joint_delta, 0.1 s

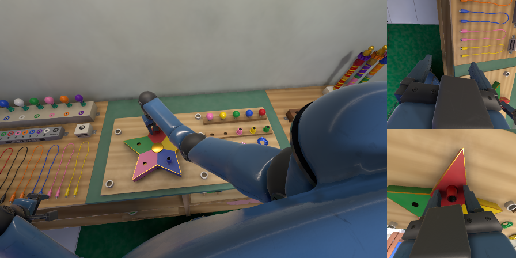R joints -10 38 52 0 -90 10, 642 -116 844, 0 0 -100, 0 -100 0, 56. L joints 26 -1 128 0 -102 29, 438 388 959, 37 18 -91, 78 -59 20, 94. Torso joints 701. Base. Camera 92 -34 1618, 49 -27 -83, -48 -88 0

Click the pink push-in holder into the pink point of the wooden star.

R500500500500499500506 B500500500
